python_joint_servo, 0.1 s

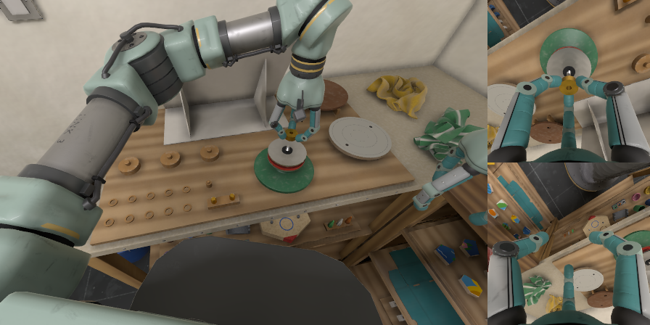R joints 93 63 -61 133 -125 145 147, 325 -297 1048, 0 0 -100, 66 75 0, 72, tips 0 -43 146, 38 22 146, -38 22 146. L joints 95 4 -79 81 -132 128 148, 495 -51 1011, 0 0 -100, -43 90 0, 25, tips 0 21 146, 18 -10 147, -17 -10 147. Torso joints 326. Base. Head 8 50. Camera 102 8 1356, 63 9 -77, 14 -99 0
right.servo_j([1.618, 1.108, -1.064, 2.326, -2.179, 2.539, 2.573])
right.gripper.move(0.072)
right.move_thumb(0.000, -0.043, 0.146)
right.move_index(0.038, 0.022, 0.146)
right.move_middle(-0.038, 0.022, 0.146)
left.servo_j([1.661, 0.064, -1.376, 1.407, -2.309, 2.230, 2.581])
left.gripper.move(0.025)
left.move_thumb(0.000, 0.021, 0.146)
left.move_index(0.018, -0.010, 0.147)
left.move_middle(-0.017, -0.010, 0.147)
torso.move(0.326)
base.move(0.000, 0.000, 0.000)
head.move(0.140, 0.874)

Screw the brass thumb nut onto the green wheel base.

right.move_thumb(0.000, -0.044, 0.146)
left.servo_j([1.618, 0.070, -1.384, 1.427, -2.330, 2.202, 2.604])
left.gripper.move(0.010)
left.move_thumb(0.000, 0.010, 0.142)
left.move_index(0.005, -0.002, 0.140)
left.move_middle(-0.003, -0.002, 0.139)
